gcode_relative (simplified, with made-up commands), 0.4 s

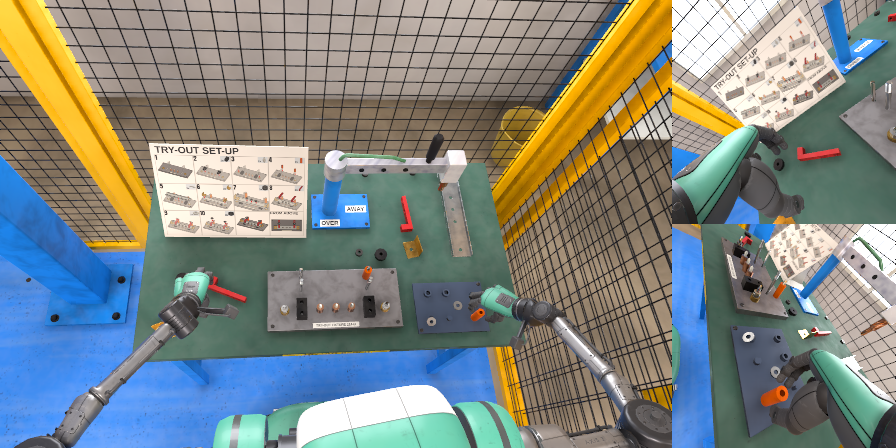R 377 -412 65, 0 0 -100, 71 71 0, 32, tips 15 23 124, 24 70 125, 6 70 126, -10 41 66, -21 39 60. L 413 328 172, 1 -1 -100, -100 0 -1, 68, tips 15 -6 124, 24 -88 125, 6 -89 125, -10 -40 66, -22 -39 60. Base. Camera 39 120 1336, 44 -10 -89, -6 -100 8

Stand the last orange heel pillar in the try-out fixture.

T1 G91 G1 X0.6 Y0.4 Z-5.6 A0.0 B0.0 C0.0 S28.4
T1 M100 (thumb) 0.3 0.4 -0.1
T1 M100 (index) 0.0 -2.9 0.0
T1 M100 (middle) 0.0 -1.9 -0.1
T1 M100 (ring) 0.1 -1.0 0.7
T1 M100 (little) -0.3 1.0 0.0
T2 G91 G1 X0.0 Y0.0 Z0.0 A0.0 B0.0 C0.0 S68.4
